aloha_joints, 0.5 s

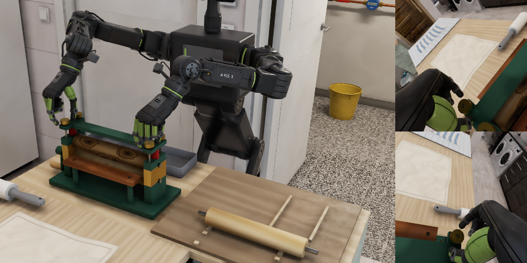R joints -66 146 71 78 82 -65 70, 641 -190 1075, 3 19 -98, 94 -34 -3, 23, tips 15 20 125, 15 74 125, 6 44 74, -10 40 66, -21 39 60. L joints 97 27 -80 68 80 -67 21, 650 109 1076, 0 -5 -100, -92 38 -2, 23, tips 15 -20 124, 15 -73 125, 6 -44 74, -10 -40 66, -21 -39 60. Torso joints 400. Base. Camera 1625 722 1648, -82 -39 -42, -45 90 3
[1.690, 0.471, -1.395, 1.184, 1.398, -1.174, 0.361, 0.24, 0.015, -0.020, 0.124, 0.015, -0.073, 0.125, 0.006, -0.044, 0.074, -0.010, -0.040, 0.066, -0.021, -0.039, 0.060, -1.149, 2.550, 1.239, 1.357, 1.437, -1.132, 1.228, 0.24, 0.015, 0.020, 0.125, 0.015, 0.074, 0.125, 0.006, 0.044, 0.074, -0.010, 0.040, 0.066, -0.021, 0.039, 0.060, 0.400, 0.000, 0.000, 0.000]

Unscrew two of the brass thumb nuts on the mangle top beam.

[1.689, 0.473, -1.395, 1.189, 1.397, -1.175, 0.365, 0.24, 0.015, -0.020, 0.124, 0.015, -0.073, 0.125, 0.006, -0.044, 0.074, -0.010, -0.040, 0.066, -0.021, -0.039, 0.060, -1.149, 2.551, 1.338, 1.317, 1.441, -1.220, 1.172, 0.25, 0.015, 0.020, 0.124, 0.015, 0.074, 0.125, 0.006, 0.044, 0.074, -0.010, 0.040, 0.066, -0.021, 0.039, 0.060, 0.400, 0.000, 0.000, 0.000]
